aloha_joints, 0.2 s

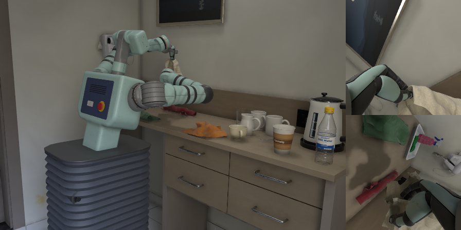R joints 96 28 -60 103 53 -81 9, 586 105 1012, 89 -10 -44, 7 99 -9, 46, tips 13 10 105, 18 69 105, 3 69 105. L joints 129 58 -76 102 98 -135 135, 604 171 1201, 50 31 -81, -71 -38 -59, 0, tips 14 -29 105, 15 -39 104, 2 -37 105. Torso joints 151. Base. Camera -782 -1291 1259, 68 71 -20, 73 -69 2
[2.250, 1.021, -1.323, 1.781, 1.702, -2.364, 2.348, 0.00, 0.014, -0.029, 0.105, 0.015, -0.039, 0.104, 0.002, -0.037, 0.105, 1.677, 0.496, -1.040, 1.797, 0.923, -1.406, 0.158, 0.57, 0.013, 0.010, 0.105, 0.018, 0.069, 0.105, 0.003, 0.069, 0.105, 0.151, 0.000, 0.000, 0.000]

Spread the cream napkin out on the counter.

[2.250, 1.021, -1.323, 1.780, 1.702, -2.365, 2.348, 0.00, 0.014, -0.048, 0.099, 0.017, -0.030, 0.101, 0.004, -0.033, 0.103, 1.677, 0.498, -1.039, 1.801, 0.924, -1.409, 0.159, 0.57, 0.013, 0.010, 0.105, 0.018, 0.069, 0.105, 0.003, 0.068, 0.105, 0.151, 0.000, 0.000, 0.000]
